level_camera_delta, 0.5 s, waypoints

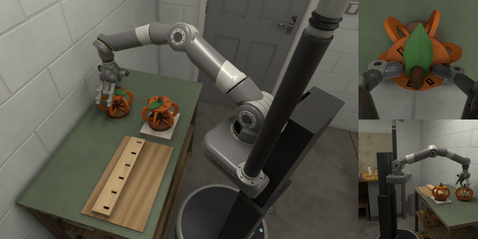R -318 819 986, 1 100 3, -30 3 -95, 47, tips 0 -37 158, 30 122 160, 0 34 160, -30 124 157. Base. Camera 971, 3 72 69, 100 -4 0

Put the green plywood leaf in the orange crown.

R503446498500500500508t500496507i500503497m500507511r500501499 B500500500
